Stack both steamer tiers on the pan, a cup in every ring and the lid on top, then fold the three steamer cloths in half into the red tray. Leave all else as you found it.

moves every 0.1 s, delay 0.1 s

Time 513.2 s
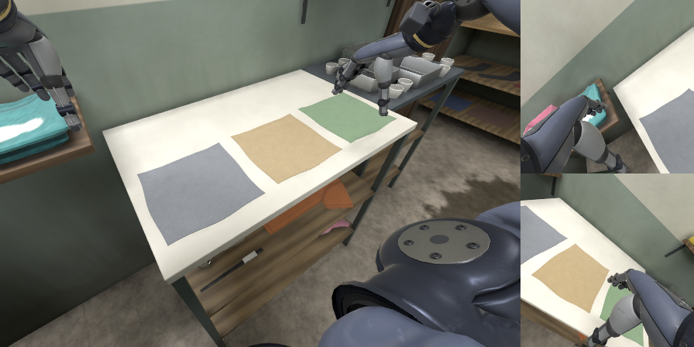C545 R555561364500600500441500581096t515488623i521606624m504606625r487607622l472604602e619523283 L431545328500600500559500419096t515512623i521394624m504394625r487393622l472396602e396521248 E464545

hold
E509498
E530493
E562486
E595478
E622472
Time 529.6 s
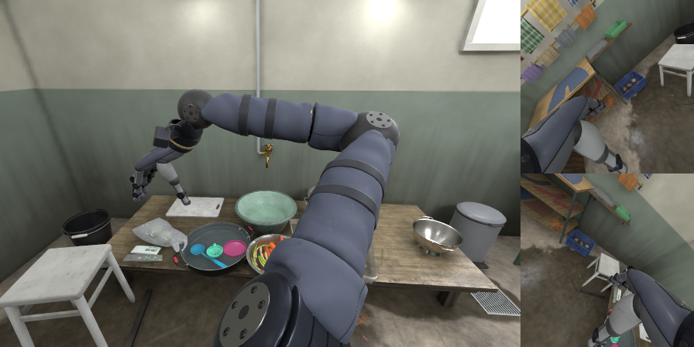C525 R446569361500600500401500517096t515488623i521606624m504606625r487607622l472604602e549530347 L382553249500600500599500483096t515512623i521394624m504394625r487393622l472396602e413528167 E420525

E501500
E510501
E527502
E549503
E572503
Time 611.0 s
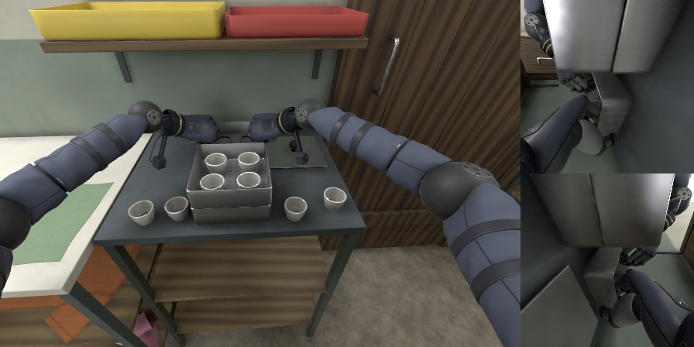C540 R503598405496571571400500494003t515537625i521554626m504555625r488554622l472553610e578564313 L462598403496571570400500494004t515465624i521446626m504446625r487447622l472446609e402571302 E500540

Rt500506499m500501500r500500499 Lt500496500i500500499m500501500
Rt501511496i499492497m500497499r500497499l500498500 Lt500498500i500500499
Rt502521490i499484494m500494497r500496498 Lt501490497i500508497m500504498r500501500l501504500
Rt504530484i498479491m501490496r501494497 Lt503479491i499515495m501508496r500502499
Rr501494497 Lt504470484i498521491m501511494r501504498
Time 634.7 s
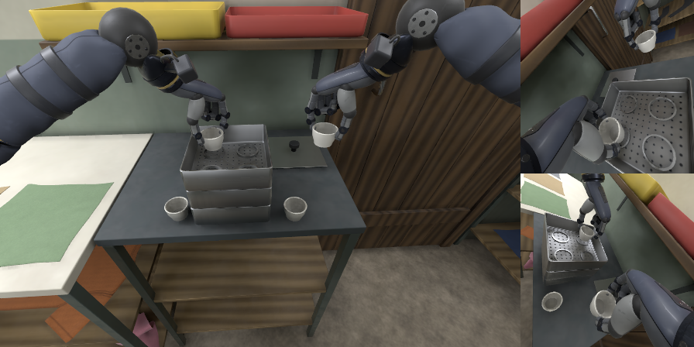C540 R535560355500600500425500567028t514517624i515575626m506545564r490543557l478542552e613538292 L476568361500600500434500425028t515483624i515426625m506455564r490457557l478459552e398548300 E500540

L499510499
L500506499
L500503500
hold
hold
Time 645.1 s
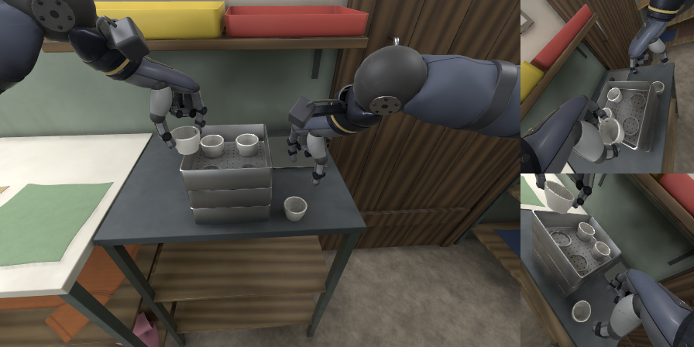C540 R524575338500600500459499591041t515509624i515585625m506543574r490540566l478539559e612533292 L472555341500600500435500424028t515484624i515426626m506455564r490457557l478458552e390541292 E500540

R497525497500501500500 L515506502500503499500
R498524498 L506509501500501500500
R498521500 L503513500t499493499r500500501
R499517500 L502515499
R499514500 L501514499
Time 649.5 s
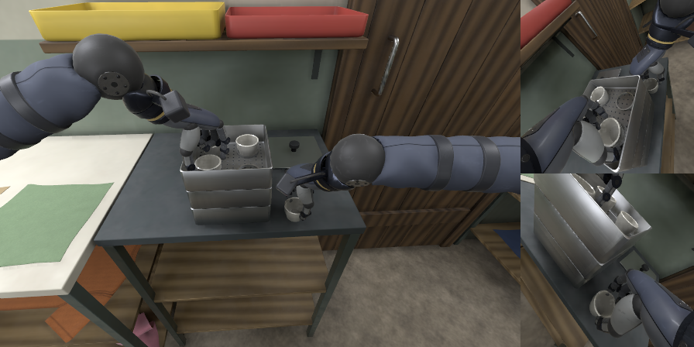C540 R522598337500600500460499592026t515518624i515574625m506544566r490540559l479540553e611543295 L477571341500600500433500425038t515489624i515417626m506456574r490460566l479461559e390549294 E500540

R502485500t501508499i501492499r500501498l500501498 L500486500
R502480500m500501498r500501498 L500484500
R501475501 L500484500
R500471501t500507499r499502499 L498486500
R500468501499497500500i500492499 L491488500
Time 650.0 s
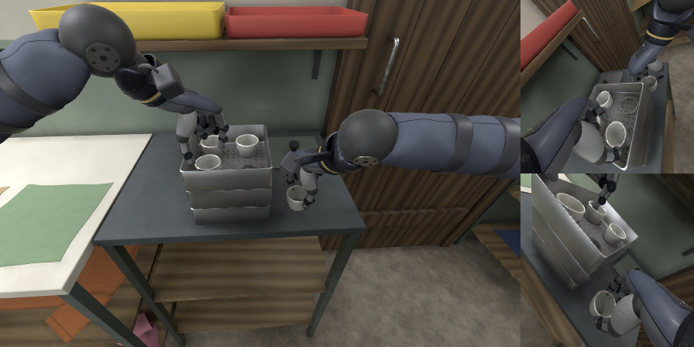C540 R523585338500600500460500591027t515518624i515574625m506545563r490542556l478541551e612538293 L476562341500600500433500425038t515489624i515417626m506456574r490460566l479461559e392545294 E500540

R500466502499495499500e499484495 L483490499
R499466503500493500500e498485495 L476492498e486498486
R497466503500491500500m500500501r500500501e498488497 L471494498
R497466504500490500500 L468496498
R495468504500490500500 L467498498
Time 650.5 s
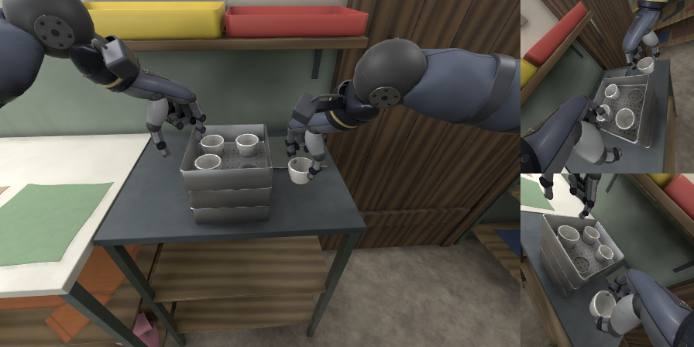C540 R522566340500600500446500584027t515518624i515574625m506545564r490543557l478541552e611531292 L461559340500600500434500425038t515489624i515417626m506456574r490460566l479461559e384545287 E500540

R489471504500489500500 L468499499
R483473504500489500500 L469500499
R476479504500490500500 L471501499
R471486503500490500500 L475500499
R469493503500492500500e476493513 L481500500
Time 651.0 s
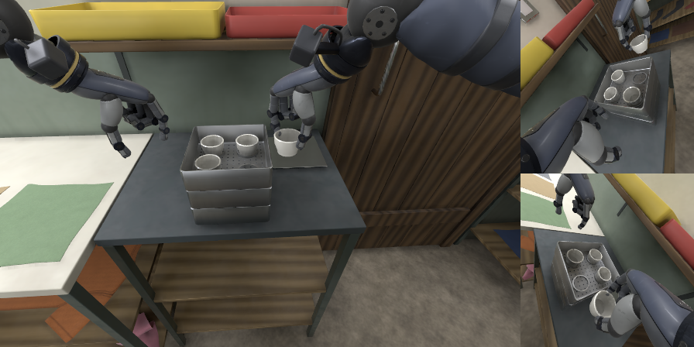C540 R512555342500600500431500573027t515518624i515574625m506545564r490543557l478541552e601527297 L447558340500600500434500425038t515489624i515417626m506456574r490460566l479461559e377548277 E500540

R468499502500494501500e476494512 L487501500
R470502502501495501500e477497511 L490501499
R473505501501496500500 L492501499
R483511500 L494500499
R492517500 L496500500
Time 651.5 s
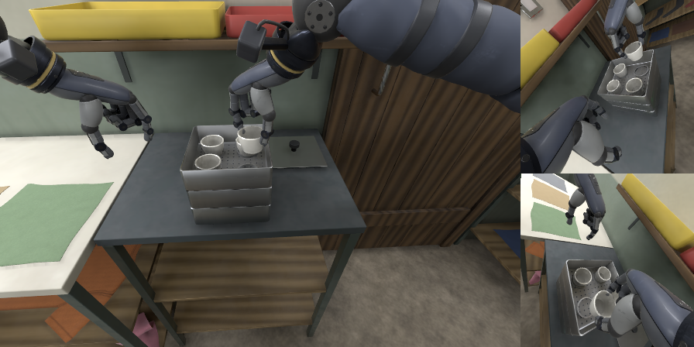C540 R497558342500600500425500567027t515518624i515574625m506545564r490543557l478541552e590526303 L441559340500600500433500425038t515489624i515417626m506456574r490460566l479461559e375549274 E500540

R498517500 L498500500
R500514500
R500511500
R500508500
R500504499
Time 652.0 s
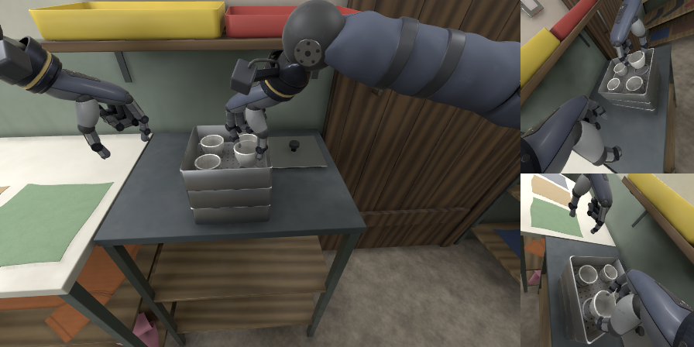C540 R496564343500600500425500567027t515518624i515574625m506545564r490543557l478541552e591529304 L440559340500600500434500425038t515489624i515417626m506456574r490460566l479461559e374549274 E500540

Rt499507499i502492499
hold
hold
R500504500
R500509500
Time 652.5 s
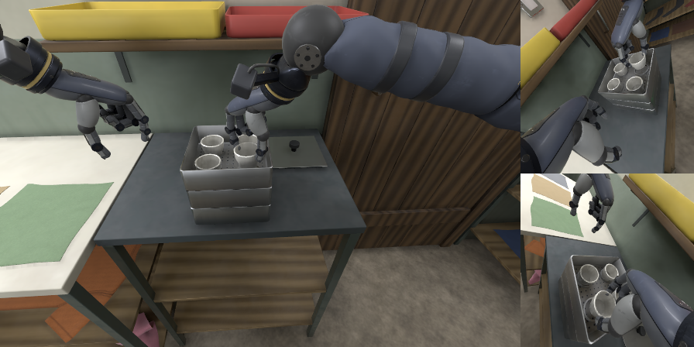C540 R496566342500600500425500567027t514518624i516574626m506545564r490543557l478541552e591530304 L440559340500600500433500425038t515489624i515417626m506456574r490460566l479461559e374549274 E500540

R500511500
R500511500
R500510499e502502500
R500507499e501500500
R500503500t502507499
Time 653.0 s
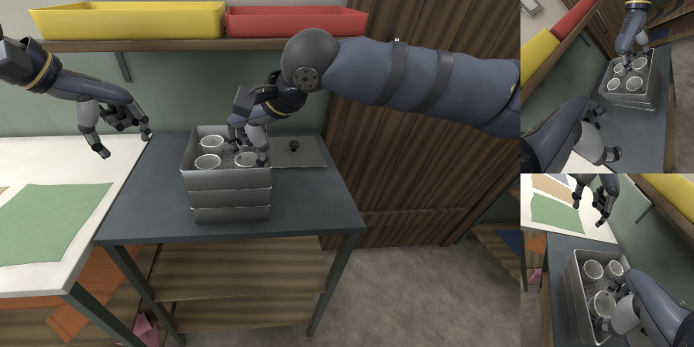C540 R496571342500600500425500567027t514518624i516574626m506545564r490543557l478541552e591532304 L440559340500600500433500425038t515489624i515417626m506456574r490460566l479461559e374549274 E500540

L499500500
hold
hold
Rt500505500i500495499
Rt500502500i500498500
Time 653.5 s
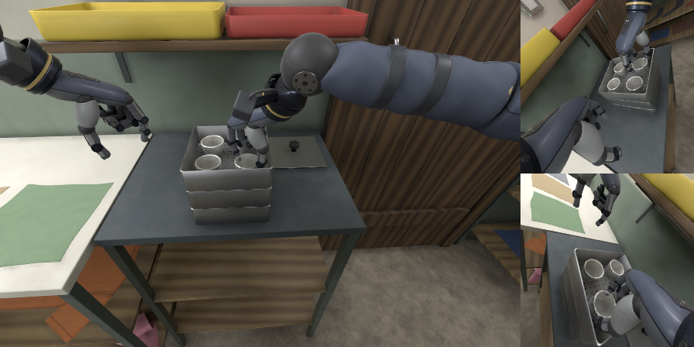C540 R496571342500600500425500567027t515517624i516574625m506545564r490543557l478541552e591532304 L440559340500600500433500425038t515489624i515417626m506456574r490460566l479461559e374550274 E500540

Rt500499500i500501500
Rt500498500i500502500
Rt500497500i500503500
Rt500496500i500504500
Rt500494500i500507500m500499505r500500502l500499501
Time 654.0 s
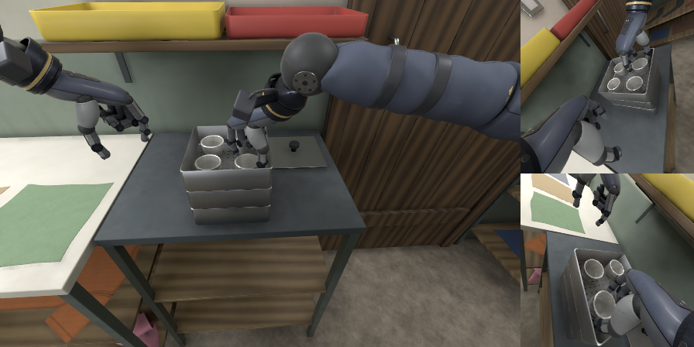C540 R496571342500600500425500567032t515514624i516577626m506545564r490543557l478541552e591532304 L440559340500600500434500425038t515489624i515417626m506456574r490460566l479461559e374550274 E500540

Rt500497500m500500506r501497504l501498505
Rm500500506r500498506
Ri499501500m500500506l500499503
Rr500500504l500500502
Rl500500502
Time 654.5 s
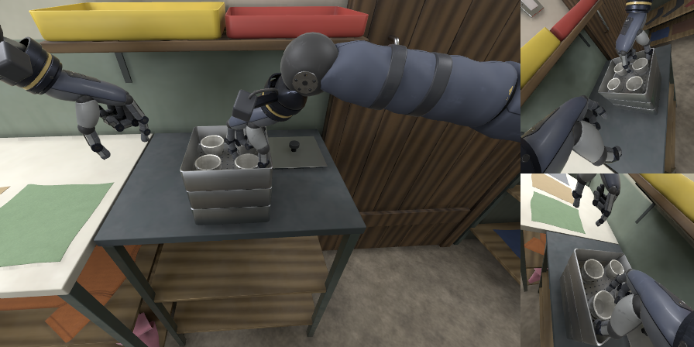C540 R496571342500600500425500567037t515511624i515583626m506544573r490540563l478539556e591532304 L440559340500600500433500425038t515489624i515417626m506456574r490460566l479461559e374550274 E500540

Rr500500502
Rr500500502l500500502
hold
R500499500
R500496500l501500501
R500491500
R500486500
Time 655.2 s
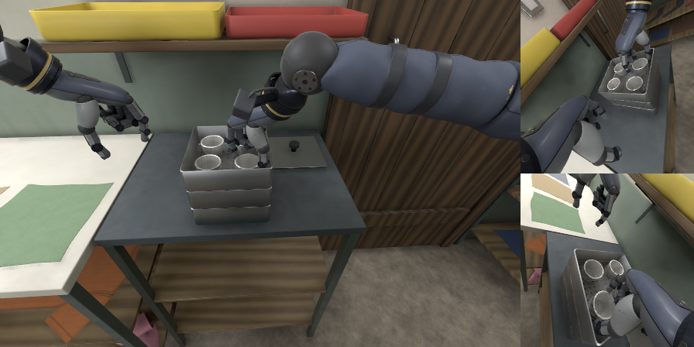C540 R496570342500600500425500567037t515511624i515583626m506544574r490540566l479539559e591531304 L440559340500600500433500425038t515489624i515417626m506456574r490460566l479461559e374550274 E500540

R501483500t500499500i500501500
R506482501
R513482503500501500500
R522486505500503500500t500499500i500501500
R529491507500504500500t500498500i500502500e519498489
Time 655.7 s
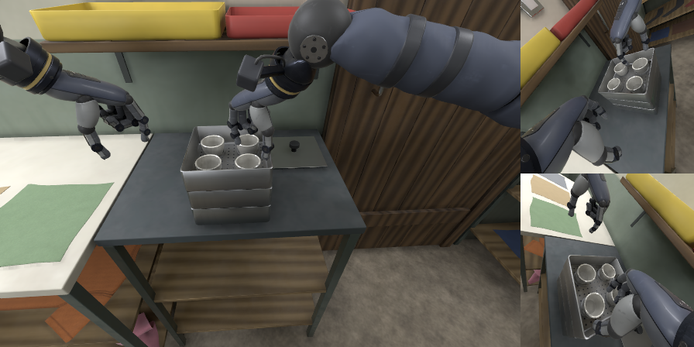C540 R500561343500600500426500567038t515510624i515583626m506544574r490540566l479539560e594529302 L440559340500600500433500425038t515489624i515417626m506456574r490460566l479461559e374550274 E500540

R532495509500504500500e520500488
R532497510500504500500t500497500i500503500
R531500512499505500500
R530503513499505500500t500497500i500503500
R527507515500505500500
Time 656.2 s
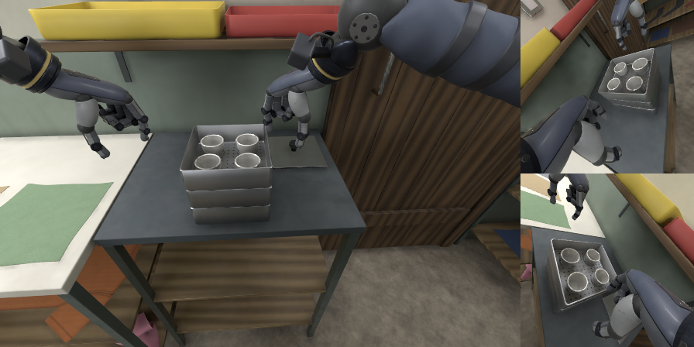C540 R517559349500600500432500574043t515507624i515587626m506544574r490540566l479539560e605531296 L440559340500600500433500425038t515489624i515417626m506456574r490460566l479461559e374549274 E500540

R523511515500505500500t500497500i500502500
R519513514500504499500t500498500
R515513513500503499500t500498500i500502500
R512512511501503500500
R510511510501503500500t500498500e504503498
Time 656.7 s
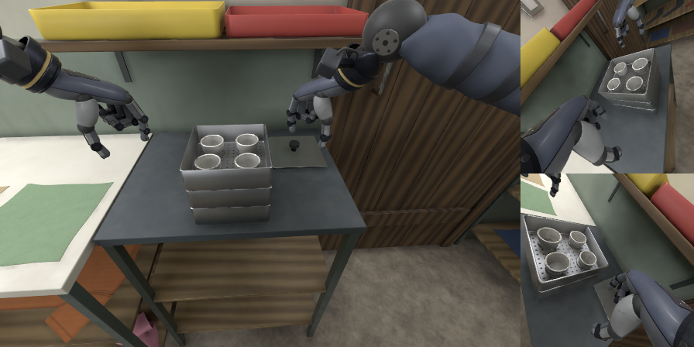C540 R528565357500600500438500579048t515504624i515589626m506544574r490540566l479539560e609535295 L440559340500600500433500425038t515489624i515417626m506456574r490460566l479461559e374549274 E500540

R507509508500502500500t500499500
R505506506
R503504503500501500500
hold
hold
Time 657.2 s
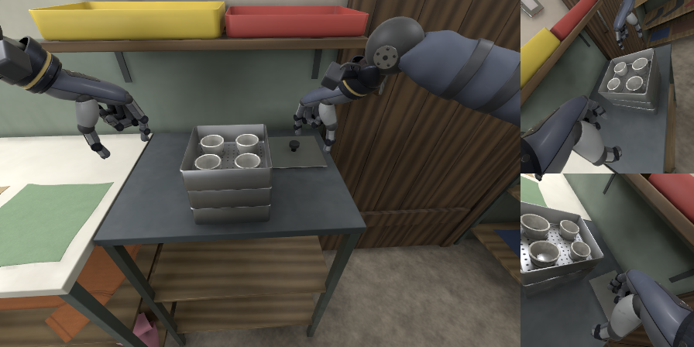C540 R531569360500600500441500580049t515503624i515590626m506544574r490540566l479539560e610536295 L440559340500600500433500425038t515489624i515417626m506456574r490460566l479461559e374549274 E500540

hold
Rt500499500i501502500m500500501
Rt500496500i503505500m499501512
Rt500491500i505509500m499510532
Rt500487499i506512499m499538547
Rt500489498i506507499m501559538
